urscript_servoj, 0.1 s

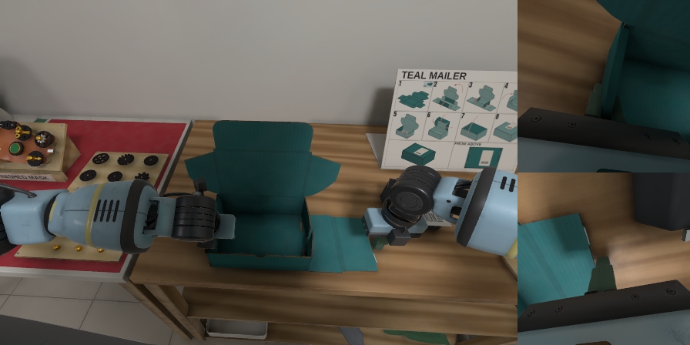R joints 99 43 -99 97 77 -75 50, 494 -233 812, 0 -2 -100, 13 -99 2, 0. L joints 86 41 -91 119 38 -82 89, 463 166 822, 42 5 -91, 11 -99 0, 9. Torso joints 443. Base. Head 9 46. Camera 170 12 1357, 69 11 -72, 16 -99 0
servoj([1.7254, 0.7434, -1.7251, 1.6848, 1.3395, -1.3029, 0.8644]) # right
rq_move(255) # right
servoj([1.5019, 0.7194, -1.5949, 2.0711, 0.6709, -1.4366, 1.5534]) # left
rq_move(234) # left
set_torso([0.443])
set_base([0.000, 0.000, 0.0000])
set_head([0.1570, 0.8046])

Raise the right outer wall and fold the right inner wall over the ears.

servoj([1.7214, 0.7271, -1.7236, 1.6787, 1.3389, -1.3018, 0.8727]) # right
servoj([1.4882, 0.7183, -1.6053, 2.0605, 0.6301, -1.4179, 1.5657]) # left
rq_move(255) # left
set_base([0.000, 0.000, 0.0001])
